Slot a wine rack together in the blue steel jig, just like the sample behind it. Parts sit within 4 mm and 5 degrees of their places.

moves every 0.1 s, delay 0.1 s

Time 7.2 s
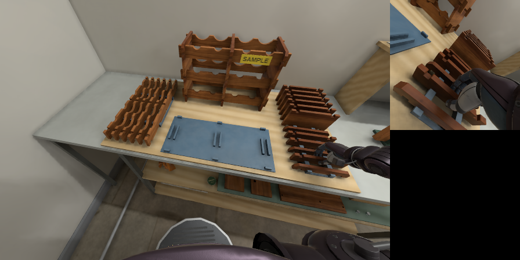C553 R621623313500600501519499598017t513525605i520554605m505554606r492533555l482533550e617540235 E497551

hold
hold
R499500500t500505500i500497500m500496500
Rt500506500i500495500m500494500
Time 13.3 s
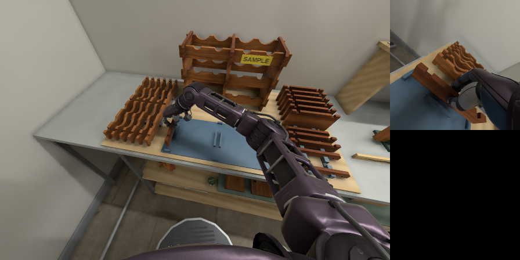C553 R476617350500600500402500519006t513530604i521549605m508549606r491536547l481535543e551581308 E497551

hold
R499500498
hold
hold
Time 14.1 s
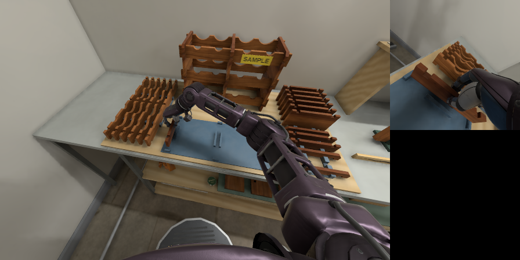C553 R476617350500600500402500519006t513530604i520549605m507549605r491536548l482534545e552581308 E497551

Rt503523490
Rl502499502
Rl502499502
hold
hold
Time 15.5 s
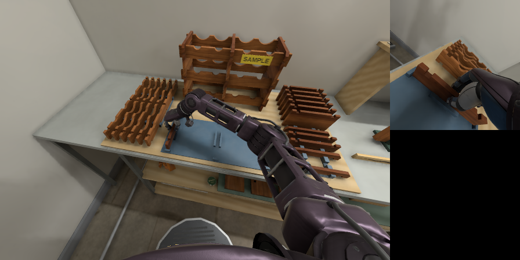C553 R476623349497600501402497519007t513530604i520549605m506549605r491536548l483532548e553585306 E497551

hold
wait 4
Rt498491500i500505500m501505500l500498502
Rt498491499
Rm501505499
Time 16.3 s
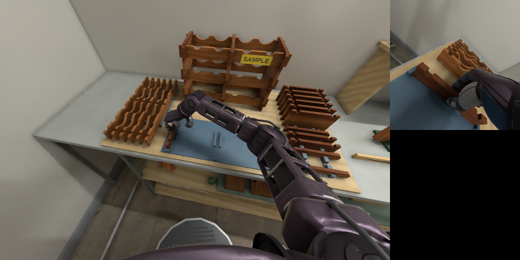C553 R476624349497600501402497519008t513529604i520550605m506550605r491536548l483531548e553585306 E497551

Rt499494500i500505500m500505500l501499502
Rt499499500i499502500m498502500
Rt500502500
Rt500503500i499500500m498500500l501500500
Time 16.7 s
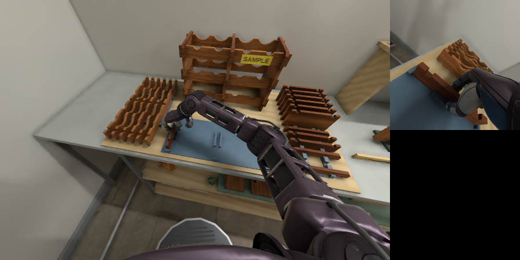C553 R476624349497600501402497519023t511521604i519556605m506556605r491536547l483529551e553585306 E497551

Ri499500500m498500500
hold
R500500499
hold
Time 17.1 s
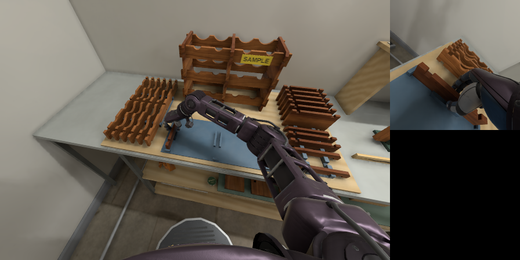C553 R476624349497600501402497519020t511523604i518556605m503556605r491536547l484529551e553585306 E497551

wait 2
R499492499t502501500i502500500m502500500r501498508l499504499
R500483499t503508498i501496499m502496499r501498507e504490504
R505473498500501500500t502503500i501499500m501499500r500498506e510485505
R513466497500502500500t501510498i500495499m500495499r500500501l500501499
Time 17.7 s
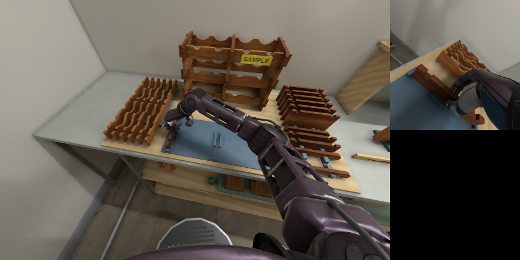C553 R476621349497600501402497519017t512526603i519555605m505555605r492534553l482532550e553584307 E497551

R526464495500504500500t500499501i501500500m500499500r500500501l500500501
R539467494500507500500t501507498i500496499m500495499r500500499l500500499
R548473492499511500500t499494502i500502501m500502501r500500501l500500501
R552478492499514500500
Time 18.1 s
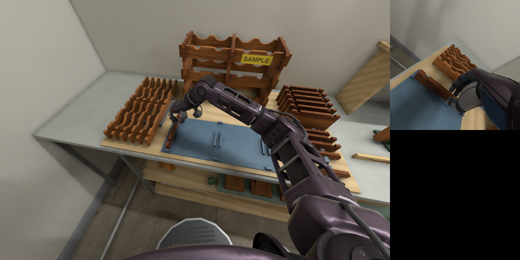C553 R486607347497600502403497525008t513531603i520552604m505551604r492534555l482533550e564578307 E497551

R552484491499516500500
R552488492499518500500
R553491492499519499500
R553494492499520499500
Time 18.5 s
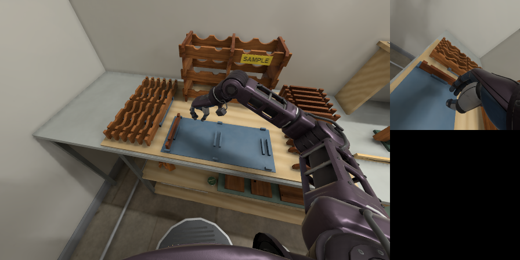C553 R507600345497600502411497546015t512526605i520554605m505554605r492534555l482533551e583575299 E497551

R553496491499519499500
R554497492499519500500
R553499492499519500500
R553501492500520499500e531485462
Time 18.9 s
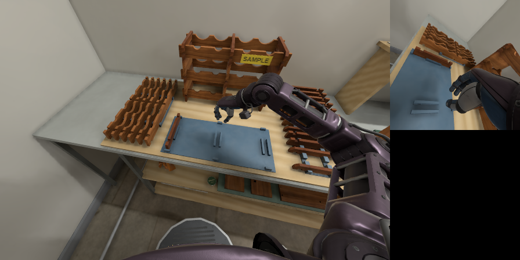C553 R530598342498600501427498568016t512525605i520554605m505554605r492534555l482533551e598571286 E497551

R553502492500520499500e528483461
R553502492499519499500e524482462
R553504492499519500500
R553505492500519499500
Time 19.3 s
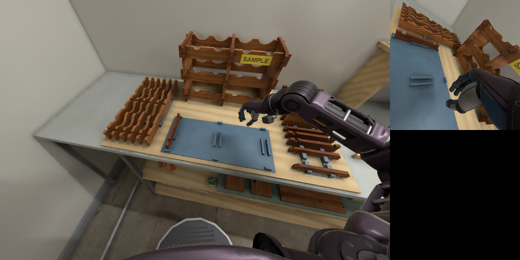C553 R552599339499600501449498586016t512525605i520554605m505554605r492534555l482533551e610565270 E497551

R552506492500519499500
R553506492499520499500
R553507492499520500500
R552508492500519500500
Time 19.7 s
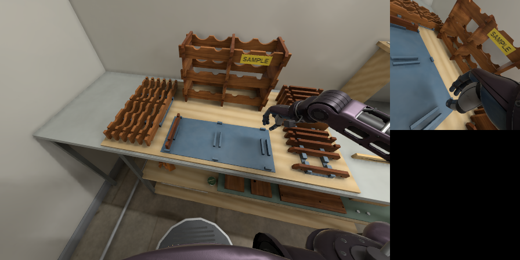C553 R574602336499600501474499597016t512525605i520554605m505554605r492534555l482533551e616558256 E497551

R553510493500519499500
R553510493500519499500
R551511493500517499500
R550511492499514499500
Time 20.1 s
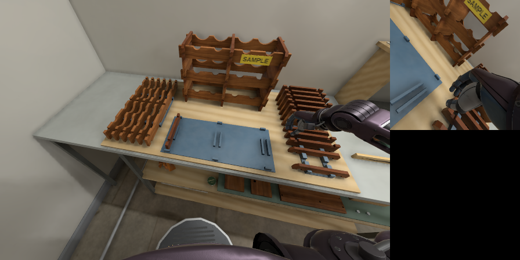C553 R596606333499600501501499600016t512525605i520554605m505554605r492534555l482533551e618550247 E497551

R546511493500510499500
R541511494500507500500
R534510495500505500500
R526508496
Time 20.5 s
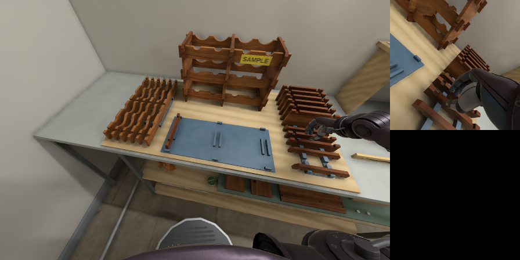C553 R615610331500600500517500599016t512525605i520554605m505554605r492534555l482533551e618547243 E497551

R518506498500501499500
R511505499
R505504499
hold
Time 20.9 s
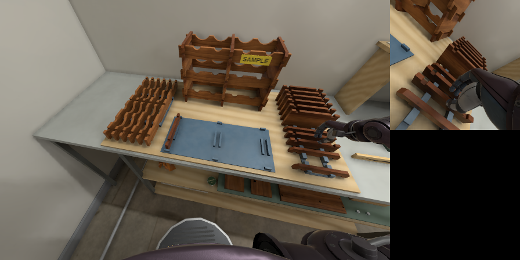C553 R624613330500600500519500598016t512525605i520554605m505554605r492534555l482533551e618547243 E497551

hold
R499500500
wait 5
R498499501
hold
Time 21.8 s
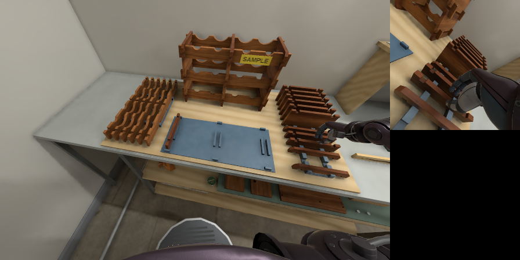C553 R625614330500600500519500598016t512525605i520554605m505554605r492534555l482533551e618547244 E497551

hold
hold
R499506502
R499513505
R499517504
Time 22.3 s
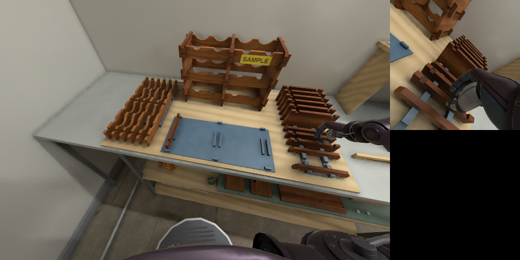C553 R625616330500600500519500598016t512525605i520554605m505554605r492534555l482533551e618548244 E497551

R499516502
R499514500
R499512499
R499508499
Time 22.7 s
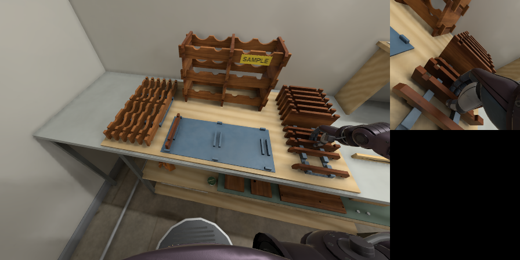C553 R625622331500600500519500598016t512525605i520554605m505553605r492534555l482533551e618551247 E497551

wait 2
Rm501501500
hold
Rt500506500i500495500m500496500
hold
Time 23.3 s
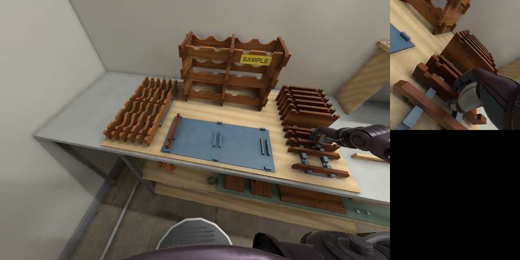C553 R625623331500600500519500598015t512525605i520554605m506553605r492534555l482533551e618552247 E497551

Rt500506500i500494500m500496501
Rt501503499i500499500m500499500
Rt502512496i499495498m500496498r500500499l500500499
Rt502520492i498491496m499492495r500500497l500500498
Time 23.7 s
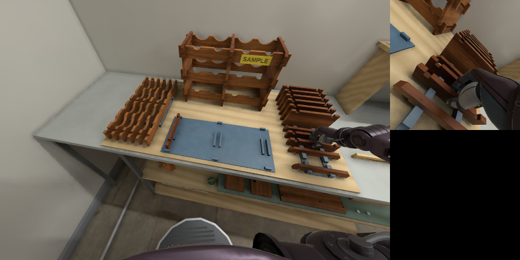C553 R625623331500600500519500598009t512528605i520550606m505550606r492534555l482533551e618552247 E497551

Rt503525489i498488495m499489494l501500498
Rr500500498l501500498
R499499500i498488495r500500498l501500498
Rr500500498
Rr500500498l500500498
hold
